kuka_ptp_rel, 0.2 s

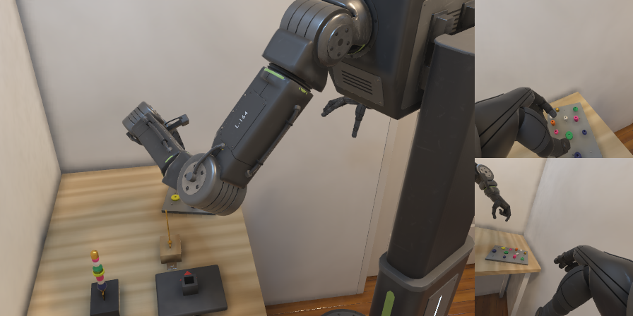R joints -46 14 4 131 61 -38 -32, 280 -142 206, 19 47 -86, 91 25 34, 81, tips 13 -10 103, 18 89 104, 3 90 105, -11 90 102, -24 88 86. L joints 1 40 -7 96 74 -63 -18, 443 260 196, -19 -37 -91, -89 46 0, 23, tips 13 -14 105, 13 -65 105, 6 -36 62, -9 -34 56, -18 -33 50. Torso joints 903. Base. Camera -451 785 882, 65 -51 -57, -62 -78 -1

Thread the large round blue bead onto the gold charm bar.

L: PTP_REL {A1 5.38, A2 -3.85, A3 -3.78, A4 -13.95, A5 2.91, A6 -0.77, A7 -14.45}
L: GRIP(17.9)
L: SET_thumb({thumb_x 0.0, thumb_y -1.2, thumb_z 0.1})
L: SET_index({index_x 0.0, index_y 3.4, index_z 0.1})
L: SET_middle({middle_x -1.0, middle_y 0.0, middle_z 0.1})
L: SET_ring({ring_x 0.2, ring_y -0.7, ring_z -1.5})
L: SET_little({little_x 0.3, little_y -0.8, little_z -0.4})
